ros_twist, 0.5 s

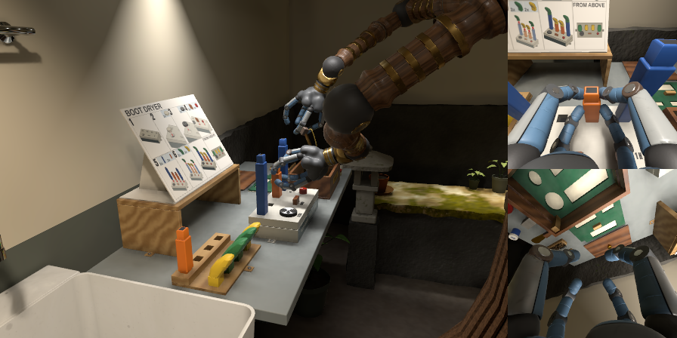R 680 -458 268, 51 -18 -84, 85 21 48, 70, tips 0 -45 178, 45 0 179, 0 44 179, -45 0 179. L 691 -124 156, 92 -10 -39, 20 -73 66, 39, tips 0 27 177, 27 -4 177, 3 -32 177, -29 3 178. Base. Camera 416 1149 555, 27 -92 -28, -96 -27 -3

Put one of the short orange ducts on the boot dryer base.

right_twist: {linear: {x: 0.000, y: 0.000, z: 0.000}, angular: {x: 0.00, y: 0.00, z: 0.00}}
right_gripper: {position: 0.070}
right_thumb: {thumb_x: 0.000, thumb_y: 0.000, thumb_z: 0.000}
right_index: {index_x: 0.000, index_y: 0.000, index_z: 0.000}
right_middle: {middle_x: 0.000, middle_y: 0.000, middle_z: 0.000}
right_ring: {ring_x: 0.000, ring_y: 0.000, ring_z: 0.000}
left_twist: {linear: {x: 0.000, y: 0.000, z: 0.000}, angular: {x: 0.00, y: 0.00, z: 0.00}}
left_gripper: {position: 0.060}
left_thumb: {thumb_x: -0.002, thumb_y: 0.038, thumb_z: 0.005}
left_index: {index_x: 0.043, index_y: -0.004, index_z: 0.005}
left_middle: {middle_x: 0.004, middle_y: -0.040, middle_z: 0.004}
left_ring: {ring_x: -0.038, ring_y: 0.004, ring_z: 0.006}
cmd_vel: {linear: {x: 0.000, y: 0.000}, angular: {z: 0.000}}
